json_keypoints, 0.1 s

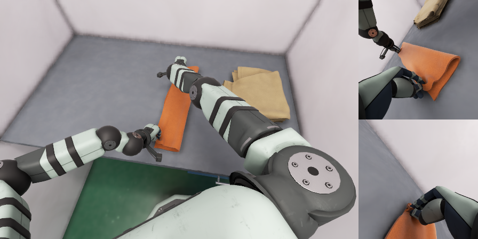R 730 -329 845, 29 -20 -93, 78 -51 35, 0, tips 11 31 103, 18 40 105, 4 42 105, -11 38 102. L 412 -65 846, 1 0 -100, -70 72 -1, 0, tips 13 -48 101, 20 -52 105, 4 -31 99, -10 -40 102. Base. Head -26 60. Camera 115 -29 1511, 44 -22 -87, -44 -90 0
{"right": {"points": [695.2, -304.2, 956.9, 722.4, -323.5, 841.2, 738.0, -333.7, 848.3], "thumb": [10.9, 31.1, 103.3], "index": [18.3, 40.3, 104.9], "middle": [3.5, 41.6, 105.4], "ring": [-11.0, 38.3, 102.4]}, "left": {"points": [410.9, -64.8, 965.7, 405.2, -57.9, 845.6, 419.1, -72.2, 845.8], "thumb": [13.3, -47.7, 100.6], "index": [20.3, -52.0, 105.4], "middle": [4.2, -30.7, 99.4], "ring": [-10.4, -40.5, 102.4]}, "base": [0.0, 0.0, 0.000], "head": [-0.451, 1.051]}

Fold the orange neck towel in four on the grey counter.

{"right": {"points": [695.1, -304.5, 956.1, 722.3, -323.7, 840.4, 737.9, -334.0, 847.5], "thumb": [18.9, 68.6, 79.6], "index": [14.0, 15.7, 89.1], "middle": [4.5, 28.6, 98.0], "ring": [-11.0, 38.2, 102.3]}, "left": {"points": [411.6, -61.5, 965.0, 405.7, -54.6, 845.0, 419.7, -68.9, 845.1], "thumb": [18.9, -75.7, 78.4], "index": [16.0, -28.1, 94.0], "middle": [4.5, -28.1, 97.4], "ring": [-10.4, -41.1, 102.5]}, "base": [-0.2, -0.1, 0.000]}
